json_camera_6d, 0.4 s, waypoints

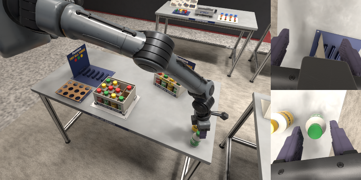R 326 204 801, 23 72 65, -8 68 -73, 50. L -414 -507 1324, 3 69 72, 93 24 -27, 94. Base. Camera 826, 1 -73 -68
{"right": {"position": [0.326, 0.204, 0.801], "rotation": [0.970, -0.113, -0.213, -0.081, 0.680, -0.728], "gripper": 0.050}, "left": {"position": [-0.414, -0.507, 1.324], "rotation": [0.361, -0.682, 0.636, 0.932, 0.242, -0.270], "gripper": 0.094}, "base": [0.000, 0.000, 0.000]}

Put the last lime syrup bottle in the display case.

{"right": {"position": [0.326, 0.211, 0.812], "rotation": [0.969, -0.119, -0.217, -0.079, 0.682, -0.727], "gripper": 0.010}, "left": {"position": [-0.414, -0.507, 1.324], "rotation": [0.361, -0.681, 0.637, 0.932, 0.241, -0.271], "gripper": 0.094}, "base": [0.000, 0.000, 0.000]}
